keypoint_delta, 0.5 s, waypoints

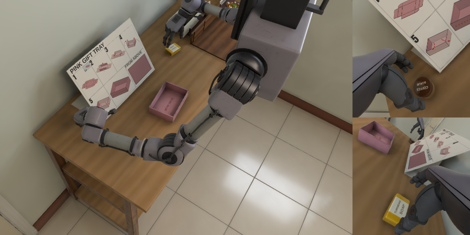R 77 1214 1322, -8 99 -9, -69 -12 -71, 96, tips 15 -11 123, 26 103 125, 5 104 125, -11 40 66, -27 38 59. L -281 1211 766, 0 100 0, 68 0 -74, 78, tips 15 0 124, 25 -93 125, 5 -93 125, -11 -40 66, -27 -37 59. Base. Camera 1292, 6 82 56, 100 -7 0

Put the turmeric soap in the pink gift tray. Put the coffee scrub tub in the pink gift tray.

R501549500500500500502500498t500502501i500499501m500499500r500500500l500500499 L498546501497499503503499496t500499500i500501500m500501500r500500501l500500501
